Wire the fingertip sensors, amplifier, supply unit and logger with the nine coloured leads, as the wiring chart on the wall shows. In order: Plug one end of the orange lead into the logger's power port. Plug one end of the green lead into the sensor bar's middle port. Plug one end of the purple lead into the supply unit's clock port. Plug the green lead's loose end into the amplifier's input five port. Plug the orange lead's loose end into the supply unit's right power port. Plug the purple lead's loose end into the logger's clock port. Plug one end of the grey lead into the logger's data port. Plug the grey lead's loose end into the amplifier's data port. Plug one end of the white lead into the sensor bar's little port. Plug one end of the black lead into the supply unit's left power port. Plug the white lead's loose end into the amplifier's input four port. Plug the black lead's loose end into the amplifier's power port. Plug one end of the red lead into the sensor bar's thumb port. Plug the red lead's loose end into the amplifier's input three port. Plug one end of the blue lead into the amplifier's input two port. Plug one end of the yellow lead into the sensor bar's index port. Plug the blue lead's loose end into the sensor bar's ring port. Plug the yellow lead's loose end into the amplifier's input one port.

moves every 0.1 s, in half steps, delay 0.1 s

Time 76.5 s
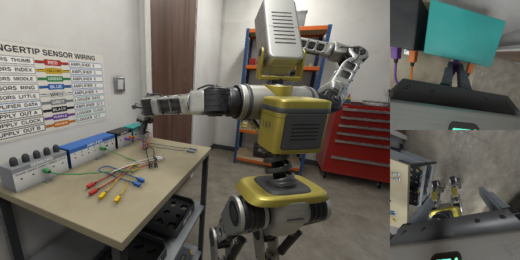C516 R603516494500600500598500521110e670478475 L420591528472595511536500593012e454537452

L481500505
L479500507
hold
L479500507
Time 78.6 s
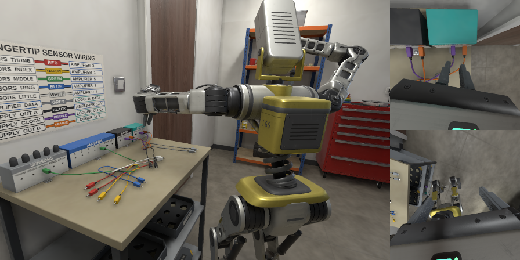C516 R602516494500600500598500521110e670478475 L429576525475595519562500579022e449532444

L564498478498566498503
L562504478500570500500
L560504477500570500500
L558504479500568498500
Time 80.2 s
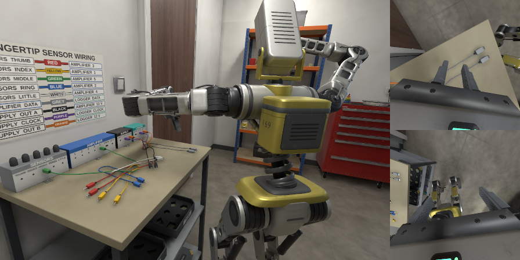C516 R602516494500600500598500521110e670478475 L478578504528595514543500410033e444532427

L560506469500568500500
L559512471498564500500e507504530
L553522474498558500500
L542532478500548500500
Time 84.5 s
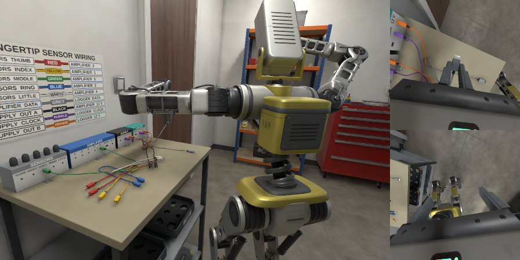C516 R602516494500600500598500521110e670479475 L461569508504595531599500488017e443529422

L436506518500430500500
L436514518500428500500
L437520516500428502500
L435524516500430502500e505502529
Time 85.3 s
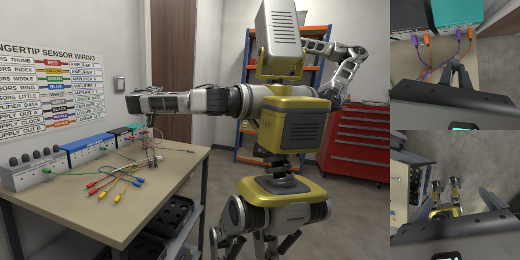C516 R602516494500600500598500521110e670478475 L434577515476595519561500579017e445531432

L472552508500460500500
L474546508502472500500
L472536510502482500500
L470526509500492500500
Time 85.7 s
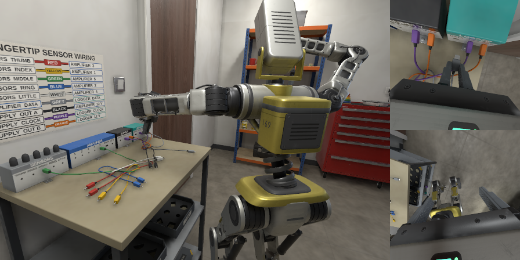C516 R602516494500600500598500521110e670478475 L428587517472595512540500592017e447535438

L472518510
L483508507
hold
hold
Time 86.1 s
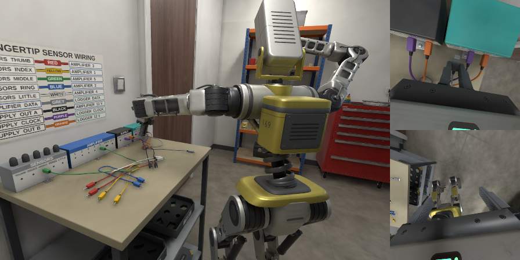C516 R602516494500600500598500521110e670478475 L422591519472595511536500593017e448537441

L500500500
L498500500
L494500499
L492500497
L490500496
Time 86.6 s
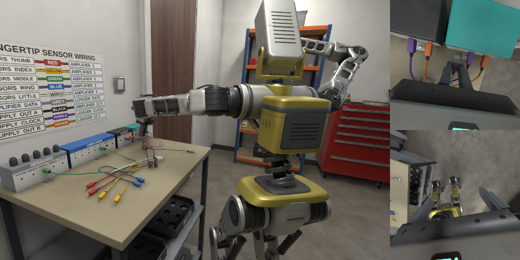C516 R602516494500600500598500521110e670478475 L422591519472595511536500593017e448537441

L488500496
L488500496
L490500500
L489500502
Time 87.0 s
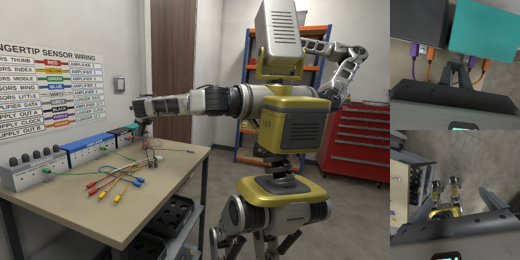C516 R602516494500600500598500521110e670478475 L419591518472595511536500593017e448537441

L489500504
L489498504
L489500504
L487500504
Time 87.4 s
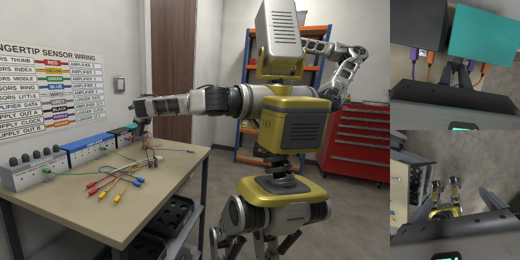C516 R603516494500600500598500521110e670478475 L418591519472595511537500593017e449537442

L483500505502498502500
L481500507
L479502507
L479500507
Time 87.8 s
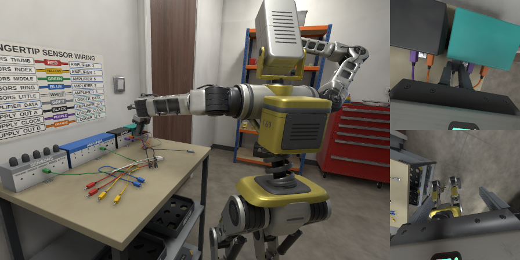C516 R603516494500600500598500521110e670478475 L416591519473596510536500593017e449537444

hold
hold
hold
L489502502
L496502499503500505510
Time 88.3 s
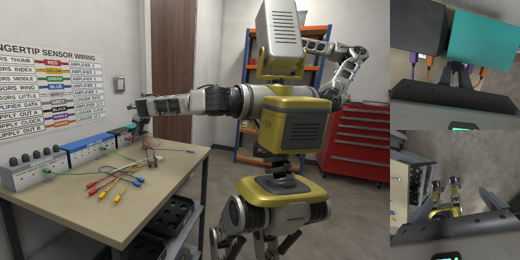C516 R603516494500600500598500521110e670478475 L416591519473596510536500593017e450537445

L498502498
L502502498
hold
L502496500
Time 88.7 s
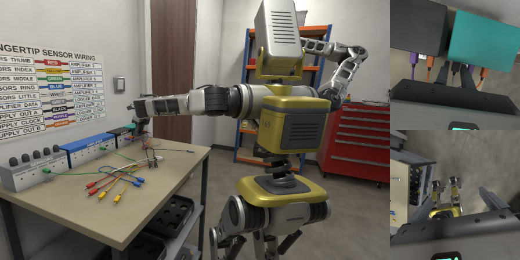C516 R602516494500600500598500521110e670478475 L416591519472595511536500593027e449537443

L506482499
L511464496500502500500e493482493
L515456494500506500500e491480491
L517454493500512500500e490482484
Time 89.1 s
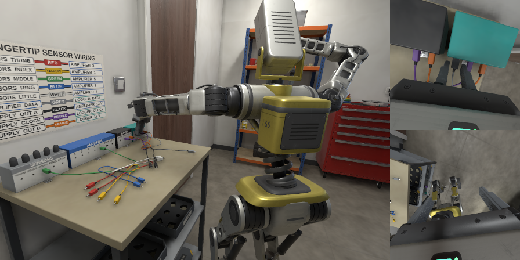C516 R602516494500600500598500521110e670478475 L417587519472595511536500593027e448535442

L526456492500524500500e489486478
L536462488500536500500e487488468
L549472484500550500500e485488455
L558484477500558500500
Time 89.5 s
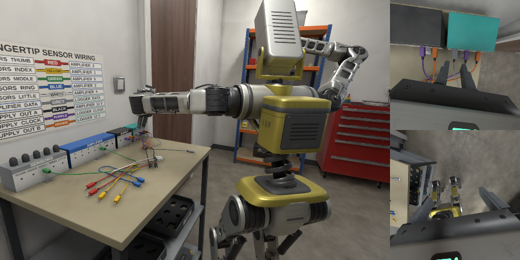C516 R602516494500600500598500521110e670478475 L423578517474595516552500586027e446532437

L565492476500566500500
L567500476498570498503
L567504476498572498500
L565506476500572500500
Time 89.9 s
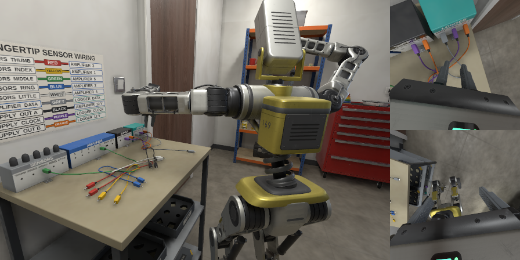C516 R602516494500600500598500521110e670478475 L436576512483595526585500553028e443530426

L561504475500572500500
L558502477500574498500
L558502477500574498500
L559504475498572500503
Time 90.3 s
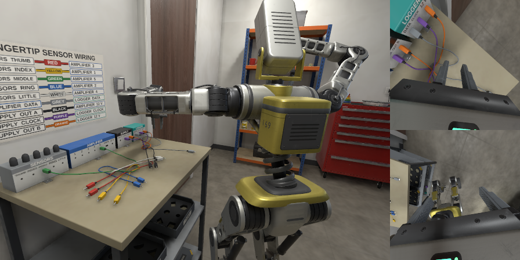C516 R602516494500600500598500521110e670478475 L449576507499595531600500501030e442529418

L557504475500572500500
L559504475500572500500
L557502473500572500500
L557502473498574500500
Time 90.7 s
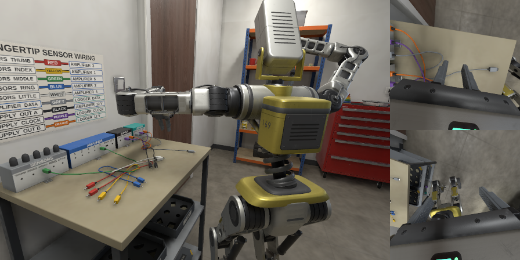C516 R602516494500600500598500521110e670478475 L462577502515595527587500450033e442529416

L559504471498574500500
L562504469500572498503e500498512
L562502467500572498500
L562504467500572500500
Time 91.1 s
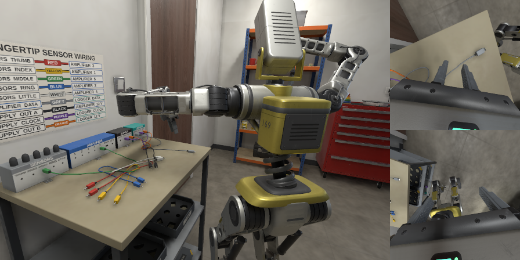C516 R602516494500600500598500521110e670478475 L475578495527595515548500412034e442530417

L562514467500568500500
L560522469500562500500
L547532475500552500500
L535540483500542500500
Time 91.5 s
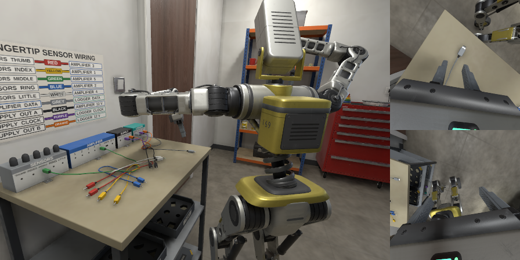C516 R602516494500600500598500521110e670478475 L488580488531595500500500400036e443531422

L524540490500528500500
L515534494500518500500
L507520497
hold
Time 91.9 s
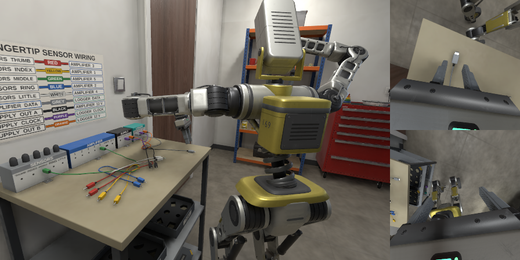C516 R602516494500600500598500521110e670478475 L494588486530595493476500403036e444535426

hold
hold
L500516500500502500496
L502534498500504500494
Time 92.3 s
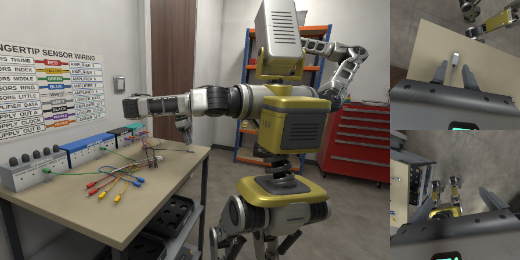C516 R602516494500600500598500521110e670478475 L494589486530595493476500403036e444535426

L507542497500504500500
L506538499
L506530499
L506520499
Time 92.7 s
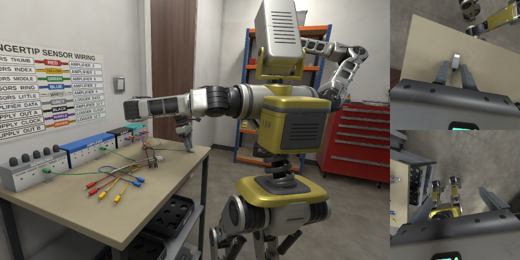C516 R602516494500600500598500521110e670478475 L495598485530595492473500404030e444538426

L504512499
L502504498500500500470
hold
hold
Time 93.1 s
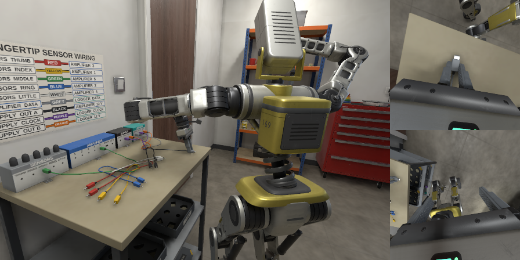C516 R602516494500600500598500521110e670478475 L496600485530595492473500404017e445539427

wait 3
L500480500
L500460500e496484497
L498450502500490500500e495478493
L494448501498478500500e493478483
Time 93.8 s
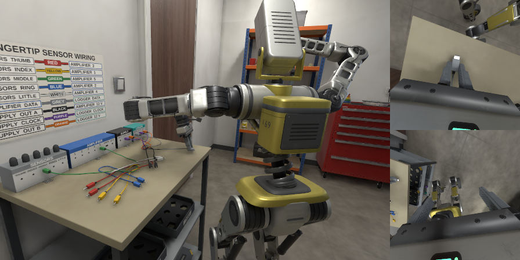C516 R602516494500600500598500521110e670478475 L496596485530595492473500404017e444537426

L482442497498468498500
L470438495500458500500
L451442492500446500500
L437448490500438500500
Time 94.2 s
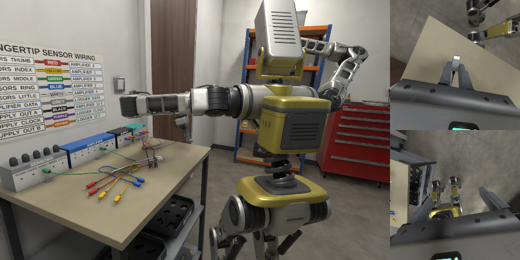C516 R602516494500600500598500521110e670478475 L492584485531595499496500400017e443532421

L429458487500432500500
L427464486500430500500
L427468488500430500500
L429470489500430500500
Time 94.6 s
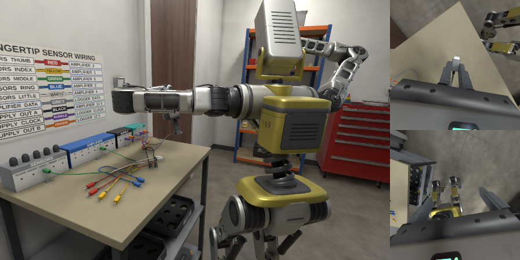C516 R602516494500600500598500521110e670478475 L477574482528595514544500410017e443525405

L429474487500430500500
L429480487500430500500
L427486486498430500500
L428490484498430500500e511492467
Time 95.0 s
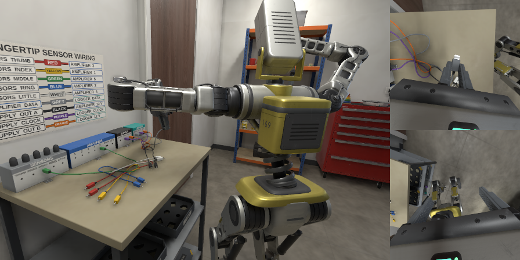C516 R602516494500600500598500521110e670478475 L464569479519595525579500439017e445520393

L428494482500428502500e511496469
L428498480500428502500
L426504480500430500500
L427512478500430500500
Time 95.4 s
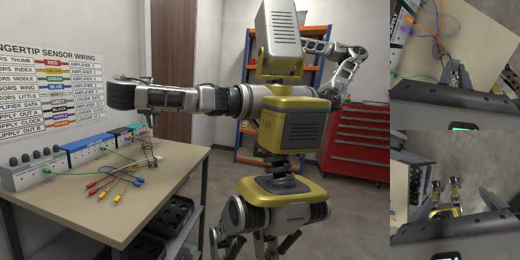C516 R602516494500600500598500521110e670478475 L447567475502595531600500494017e448519387

L425516478500428500500
L425520476500428502500
L423524473498430500500
L421526473500430500500
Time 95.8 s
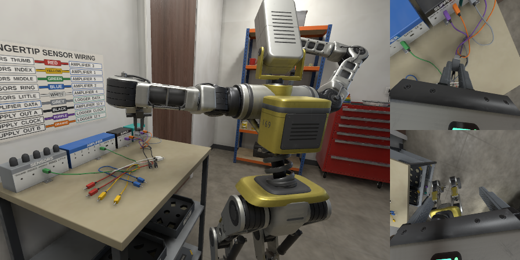C516 R602516494500600500598500521110e670478475 L430570471486595528589500545017e449517384

L423534475500434500500
L430544481500440502500
L447554489500448502500
L462558498500458502500
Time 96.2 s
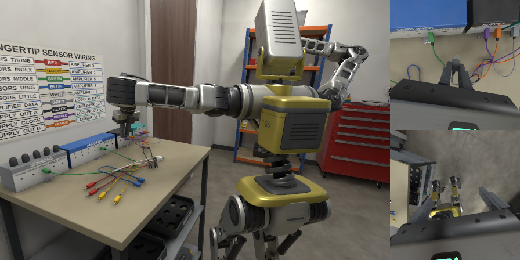C516 R602516494500600500598500521110e670478475 L414577465475595518558500582017e448517387

L469552505500472500500
L470542509500482500500
L470530511
L472518512
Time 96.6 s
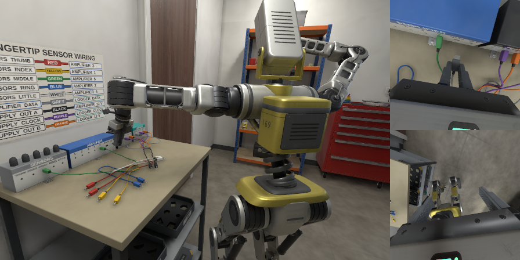C516 R602516494500600500598500521110e670478475 L406588466472595511537500593017e445520394

L483508507
hold
hold
hold
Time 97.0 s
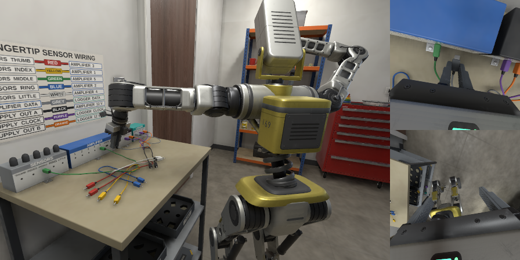C516 R602516494500600500598500521110e670478475 L403591468471595511536500593017e444522397

hold
hold
L498500500
L492500497
L490500496
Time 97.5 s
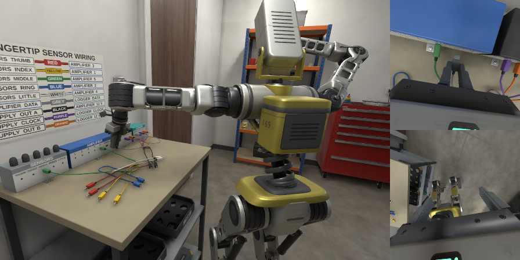C516 R602516494500600500598500521110e670478475 L402591467471595511536500593017e444522396

L488498496500500498500
L488498496
L488500500
L489500502
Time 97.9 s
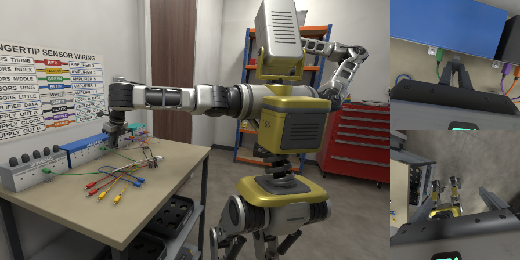C516 R602516494500600500598500521110e670478475 L400591467472595511536500593017e444522397

L489500504
L491500505
L489500504
L487498504
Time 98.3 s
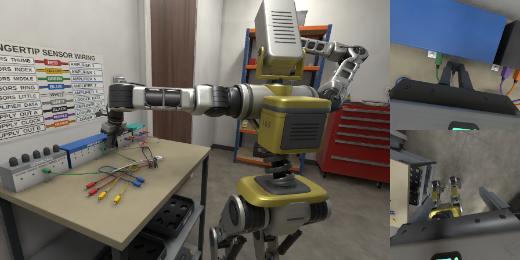C516 R602516494500600500598500521110e670478475 L398591467473596511536500593017e444523398

L485500506
L483500505
L481500507
L476500508
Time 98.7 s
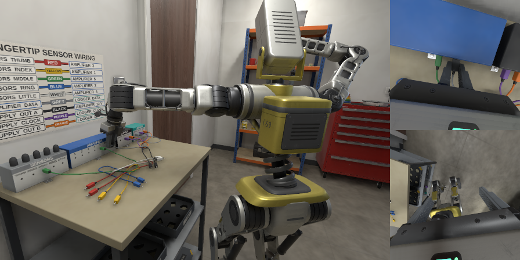C516 R603516494500600500598500521110e670478475 L397591468474596510536500593017e444523399

hold
hold
hold
L491500503
L498500500501498504510
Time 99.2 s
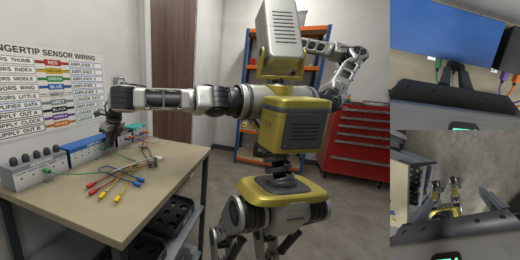C516 R603516494500600500598500521110e670478475 L396591468474596510536500593017e444524400

L500500498
hold
hold
L500498500
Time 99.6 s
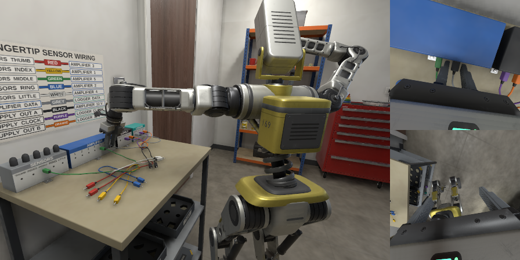C516 R602516494500600500598500521110e670478475 L396591468472596510535500593027e444523400

L504482499
L511466498502502500500
L515458496502506500500
L517458493500512500500
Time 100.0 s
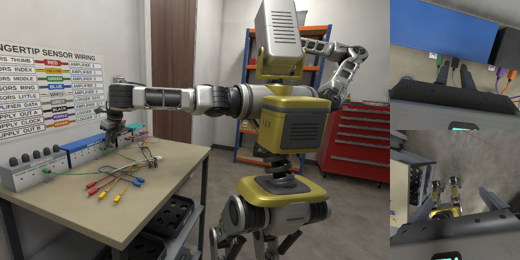C516 R602516494500600500598500521110e670478475 L397587468472595511536500593027e444522398

L523462494498524500500
L531466495500534500500e509492469
L544474493500546500500
L552484490500556500500
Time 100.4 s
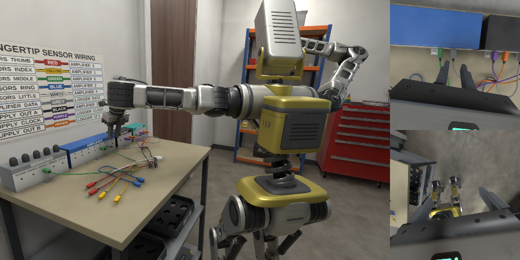C516 R602517494500600500598500521110e670478475 L404578466475595517554500584027e446520392

L556492489500562500500
L558500491500568498500
L558502491500570498500
L556502491500570500503
